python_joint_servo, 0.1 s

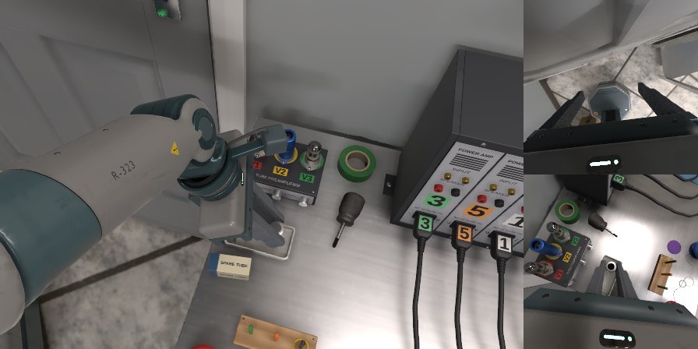R joints 16 68 -46 74 44 -51 85, 471 -765 50, 18 -40 -90, -91 -41 0, 24. L joints 65 3 -71 98 -114 109 -93, 515 -90 304, 0 0 -100, 0 -100 0, 128. Torso joints 886. Camera 225 -840 652, 46 19 -87, 42 -91 3
right.servo_j([0.279, 1.189, -0.808, 1.291, 0.763, -0.886, 1.477])
right.gripper.move(0.024)
left.servo_j([1.130, 0.057, -1.243, 1.716, -1.989, 1.903, -1.627])
left.gripper.move(0.128)
torso.move(0.886)

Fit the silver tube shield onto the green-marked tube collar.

right.servo_j([0.277, 1.218, -0.802, 1.331, 0.775, -0.906, 1.485])
right.gripper.move(0.000)
